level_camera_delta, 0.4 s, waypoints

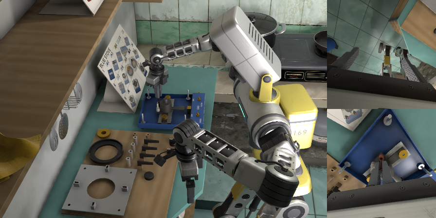R -83 1231 1723, -1 100 0, 59 0 81, 6. L 25 1017 947, 0 100 0, -11 0 99, 110. Base. Camera 1338, -3 61 79, 100 5 0

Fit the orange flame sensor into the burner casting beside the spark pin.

R499511500500500500494 L500500500 B500500500
